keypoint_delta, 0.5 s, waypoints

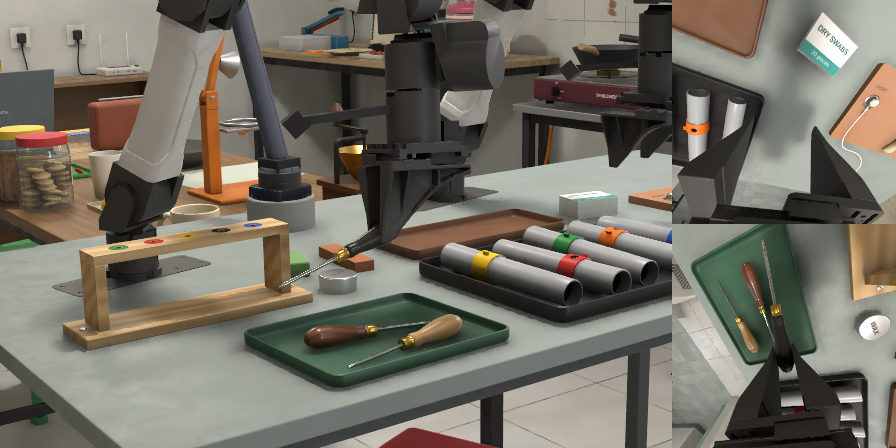R 39 269 1137, 1 99 -14, -47 13 87, 21. L 399 263 1531, 2 100 2, 72 -3 69, 75. Camera 370, -1 22 97, 100 3 0

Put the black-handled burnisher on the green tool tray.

R540556505440493488443486467
